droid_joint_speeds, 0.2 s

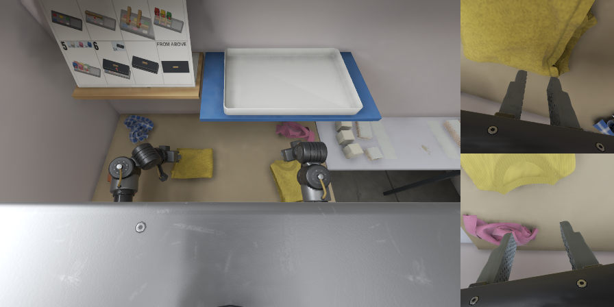R joints -6 2 -3 114 3 -81 -14, 456 -262 925, 45 -1 -89, -21 97 -12, 55. L joints -2 8 9 101 -58 -65 50, 458 256 874, 41 -17 -89, 7 99 -16, 26. Torso joints 942. Base. Head 0 64. Camera 112 0 1617, 44 0 -90, 0 -100 0

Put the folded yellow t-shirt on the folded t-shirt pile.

[-0.08, 0.08, -0.24, -0.17, -0.96, 0.23, 1.51, 0.50, 0.00, 0.01, -0.02, -0.01, 0.04, 0.01, -0.02, 0.76, 0.004, 0.000, 0.000, 0.00, 0.00, 0.00]
